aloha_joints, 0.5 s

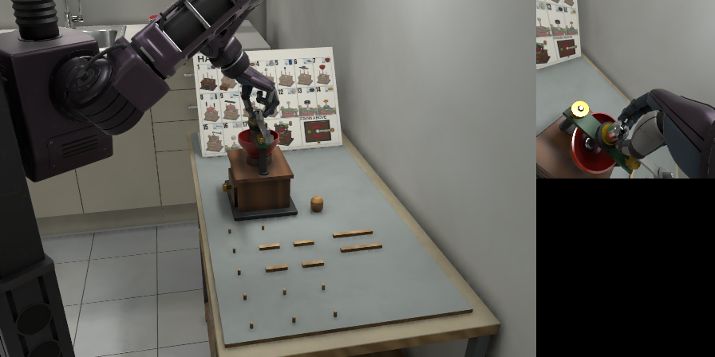R joints 130 20 -134 121 78 -70 127, 473 -89 237, 0 -1 -100, 86 -51 1, 19, tips 5 23 104, 19 56 105, 5 52 103, -9 36 47, -18 35 43. Torso joints 682. Base. Camera -318 -889 656, 63 62 -46, 70 -72 0
[2.268, 0.344, -2.331, 2.104, 1.353, -1.219, 2.216, 0.23, 0.005, 0.023, 0.104, 0.019, 0.056, 0.105, 0.005, 0.052, 0.103, -0.009, 0.036, 0.047, -0.018, 0.035, 0.043, 0.682, 0.000, 0.000, 0.000]

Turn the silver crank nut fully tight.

[2.149, 0.767, -2.226, 2.121, 1.282, -0.703, 0.924, 0.42, 0.012, 0.017, 0.105, 0.019, 0.063, 0.105, 0.005, 0.063, 0.105, -0.008, 0.034, 0.054, -0.018, 0.034, 0.048, 0.683, 0.000, 0.000, 0.000]
